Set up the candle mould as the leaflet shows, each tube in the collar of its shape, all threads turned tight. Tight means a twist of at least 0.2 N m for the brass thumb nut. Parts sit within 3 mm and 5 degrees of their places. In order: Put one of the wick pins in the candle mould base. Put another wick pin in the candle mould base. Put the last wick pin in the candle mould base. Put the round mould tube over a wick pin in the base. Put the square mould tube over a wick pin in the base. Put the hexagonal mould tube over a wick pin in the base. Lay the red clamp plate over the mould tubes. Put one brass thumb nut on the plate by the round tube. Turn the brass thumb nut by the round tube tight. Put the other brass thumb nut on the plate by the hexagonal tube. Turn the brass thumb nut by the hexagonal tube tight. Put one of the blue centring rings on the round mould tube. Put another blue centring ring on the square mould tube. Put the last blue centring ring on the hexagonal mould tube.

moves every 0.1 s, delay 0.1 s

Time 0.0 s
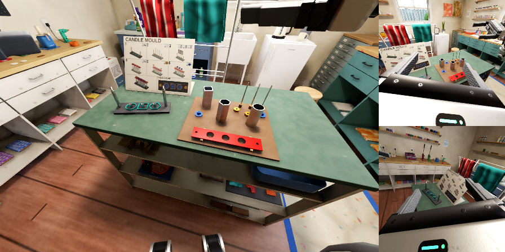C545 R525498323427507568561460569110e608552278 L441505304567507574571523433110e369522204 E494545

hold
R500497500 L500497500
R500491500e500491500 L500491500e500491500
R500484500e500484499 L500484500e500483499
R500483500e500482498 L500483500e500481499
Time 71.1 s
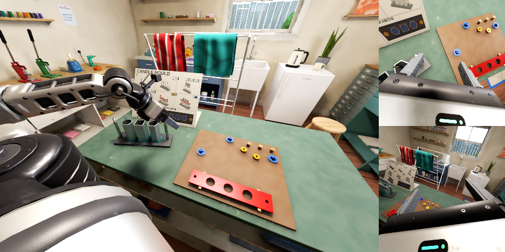C538 R584501270501507600592460502110e607554178 L481572349551579534555501417086e388533299 E541538

L537511469499518500500
L536513469500518500500
L535514470500517500500
L534516470500517500500
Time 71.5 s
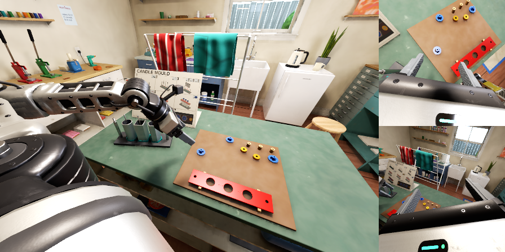C538 R584501270501507600592460502110e607554178 L497577335558579519530501405086e394532310 E541538

L534518470500518500500
L533520470500518500500
L532521471499518500500
L532521471499518500500
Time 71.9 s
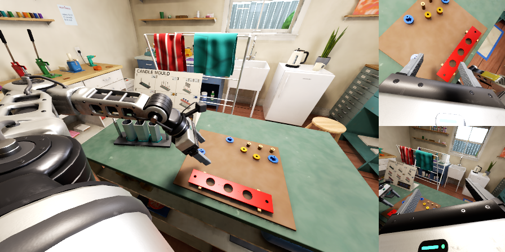C538 R584501270501507600592460502110e607554178 L510584323560580505507501400086e405534323 E541538

L531521472500517500500e539510526
L529520474500516500500e539509522
L526518476500515500500e536509518
L521516479500513500500e531509513
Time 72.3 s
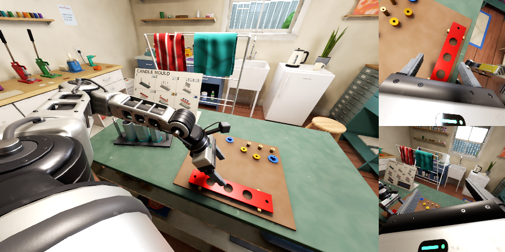C538 R584501270501507600592460502110e607554178 L525595309558580486477500403086e422539334 E541538

L517514485500510500500e525508509
L510513491500507500500
L504511496500505500500
L500506499500503500500
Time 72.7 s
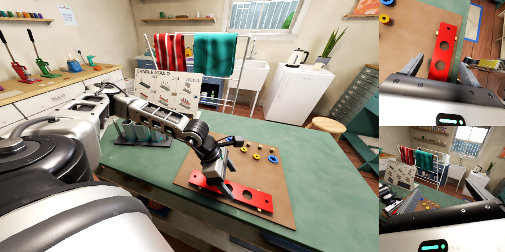C538 R584501270501507600592460502110e607554178 L532601303556580478464500407086e434543338 E541538

L500502500
hold
hold
hold
L499508500
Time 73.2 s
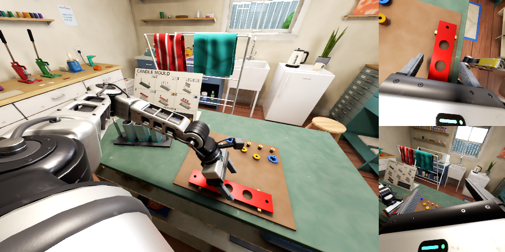C538 R584501270501507600592460502110e607554178 L532602303555580477462500407086e434543339 E541538

L498515500
L498516499
L499513500
L500511500
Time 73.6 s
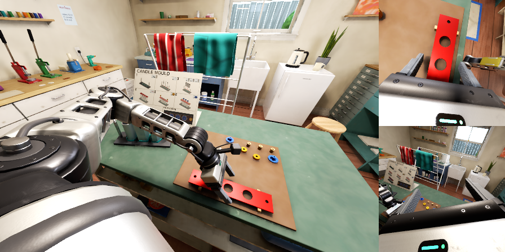C538 R584501270501507600592460502110e607554178 L531608303555580477462500407086e434545338 E541538

L500508500
hold
L500501500
hold
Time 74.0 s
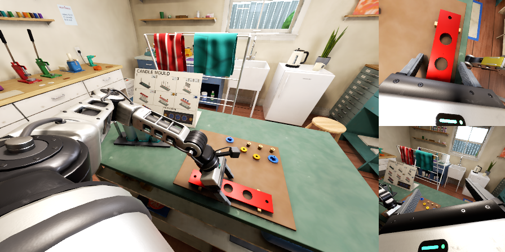C538 R584501270501507600592460502110e607554178 L531611303555580477462500407086e435547338 E541538

hold
L500500500500500500460
L500500500500500500460
L500500500500500500460
L500500500500500500490
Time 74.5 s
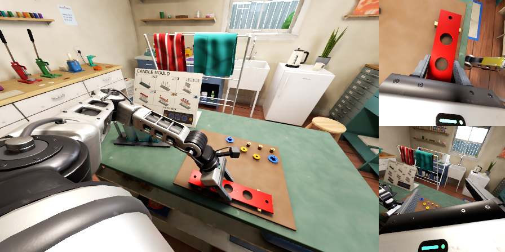C538 R584501270501507600592460502110e607554178 L531611303555580477462500407055e435547338 E541538

L500500500500500500490
L500500500500500500490
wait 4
L499488501
L497475502
L487468507500499500500
L475468515500498500500
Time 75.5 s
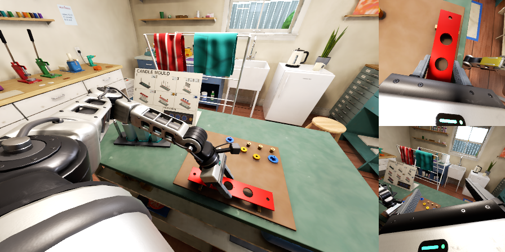C538 R584501270501507600592460502110e607554177 L530605303555580477462500407055e433545338 E541538

L465475520500497499500
L459483523500497499500
L456486525500496500500
L456487525500496500500
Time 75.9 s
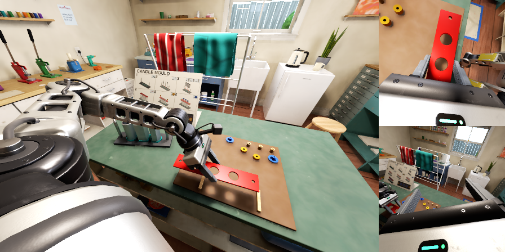C538 R584501270501507600592460502110e607554178 L516594312557580480466500406055e414538330 E541538

L456487525500496500500
L456487526500496500500e467493463
L456487526500496501500e473498464
L456488525500496501500
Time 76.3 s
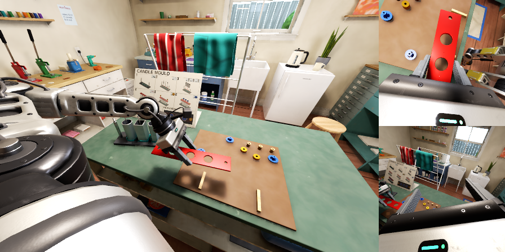C538 R584501270501507600591460502110e607554178 L497588323558580484472500404055e396533313 E541538

L456488525500496500500
L456487526500496500500
L456487526500496500500
L456488526500496500500e492503481
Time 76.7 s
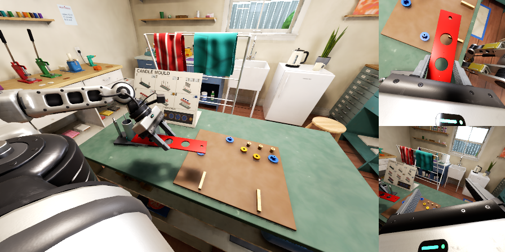C538 R584501270501507600592460502110e607554178 L478582335559580487478500402055e388532299 E541538

L456487526500496501500e495505486
L456487525499496501500
L458488524500496500500
L461489523500496500500
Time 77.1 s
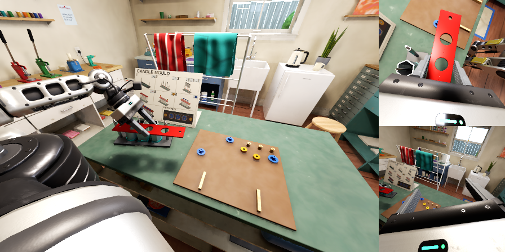C538 R584501270501507600592460502110e607554178 L458577346559580490484500401055e385533292 E541538

L466491520500496501500
L472494516500497501500
L482501510500498500500
L492507505
